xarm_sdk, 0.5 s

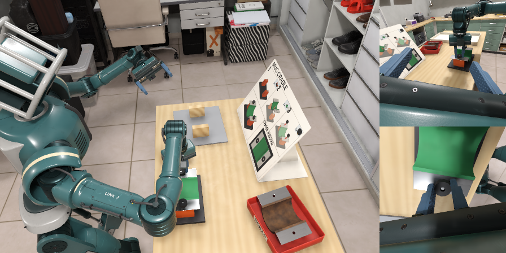R 420 -192 89, 0 0 -100, -100 -5 0, 29. L 467 124 265, 11 -99 -7, -94 -8 -33, 110. Base. Camera 207 -893 997, 25 68 -69, 91 -41 -6
right.set_servo_cartesian([419.6, -191.8, 89.2, -179.8, 0.2, -87.0])
right.set_gripper_position(221)
left.set_servo_cartesian([466.8, 123.9, 264.6, -102.0, -70.4, -162.2])
left.set_gripper_position(850)
base.move(0.0, 0.0, 0.0)

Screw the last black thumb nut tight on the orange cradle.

right.set_servo_cartesian([419.6, -191.8, 89.3, -179.8, 0.2, -87.0])
right.set_gripper_position(298)
base.move(0.1, 0.0, 0.0)
